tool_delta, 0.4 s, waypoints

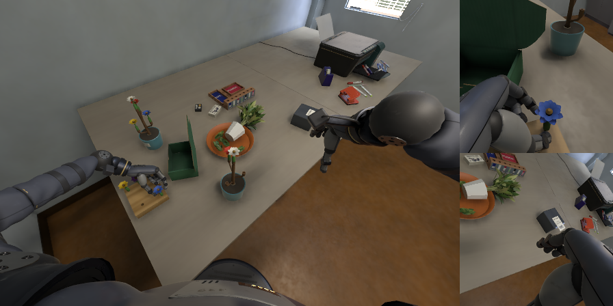R 236 354 290, 0 100 0, 12 0 99, 96, tips 15 -12 123, 21 106 124, 4 106 125, -13 107 122, -28 104 102. L -281 632 310, 37 80 -47, -79 0 -61, 15, tips 15 -26 125, 15 -69 125, 6 -43 74, -10 -40 66, -21 -39 59. Base. Camera 682, 0 79 62, 100 0 0

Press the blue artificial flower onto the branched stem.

R500500500 L505500508500500500489t499492500i500508500m500500500r500500500l500500500 B500500500
